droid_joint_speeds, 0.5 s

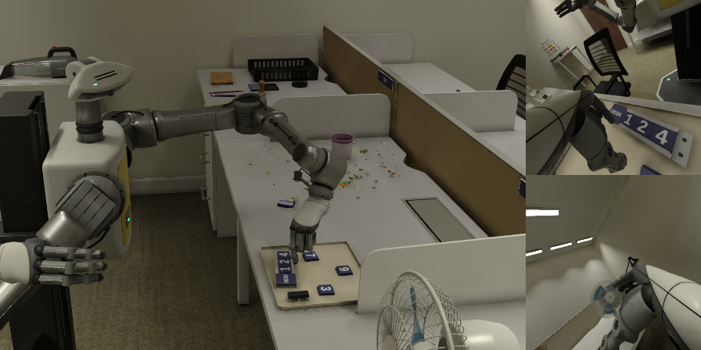R joints -43 29 107 118 -67 64 -137, 110 -595 355, 95 26 -18, 31 -90 32, 104, tips 9 -10 133, 25 112 135, 7 113 135, -11 113 131. L joints 93 28 -79 85 127 -65 -60, 570 -99 59, 1 2 -100, 60 80 2, 38, tips 12 -12 134, 16 -86 136, 7 -47 79, -11 -44 71. Torso joints 527. Base. Camera 266 -1634 920, 12 92 -38, 99 -13 1

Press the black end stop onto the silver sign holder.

[0.00, 0.00, 0.00, 0.00, 0.00, 0.00, 0.00, 0.00, 0.000, 0.000, 0.000, 0.000, 0.000, 0.000, 0.000, 0.000, 0.000, 0.000, 0.000, 0.000, 0.65, 0.17, -1.06, 0.75, -0.95, 1.50, 2.33, 0.63, 0.000, -0.002, 0.000, 0.000, 0.000, 0.000, 0.000, 0.000, 0.000, 0.000, 0.000, 0.000, 0.000, 0.000, 0.000, 0.000]
